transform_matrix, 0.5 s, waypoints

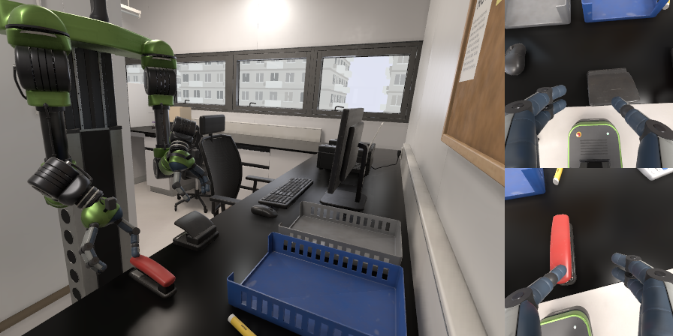R 472 -317 920, 59 -14 -79, -16 -99 6, 65, tips 0 -41 145, 12 41 146, -12 41 146. L 454 -7 988, 51 2 -86, -12 -99 -9, 66, tips 0 42 145, 12 -41 146, -12 -41 146. Camera 996 -673 1291, -44 87 -24, 89 46 4
right matrix: 0.788 -0.160 0.594 0.472 -0.092 -0.985 -0.144 -0.317 0.609 0.058 -0.791 0.920; gripper: 0.065; thumb: 0.000 -0.041 0.145; index: 0.012 0.041 0.146; middle: -0.012 0.041 0.146
left matrix: 0.852 -0.123 0.509 0.454 -0.153 -0.988 0.018 -0.007 0.501 -0.093 -0.861 0.988; gripper: 0.066; thumb: 0.000 0.042 0.145; index: 0.012 -0.041 0.146; middle: -0.012 -0.041 0.146

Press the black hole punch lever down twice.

right matrix: 0.794 -0.163 0.586 0.473 -0.083 -0.983 -0.161 -0.318 0.602 0.080 -0.794 0.950; gripper: 0.067; thumb: 0.000 -0.042 0.146; index: 0.012 0.040 0.147; middle: -0.012 0.040 0.147
left matrix: 0.852 -0.123 0.509 0.454 -0.153 -0.988 0.018 -0.007 0.500 -0.093 -0.861 0.988
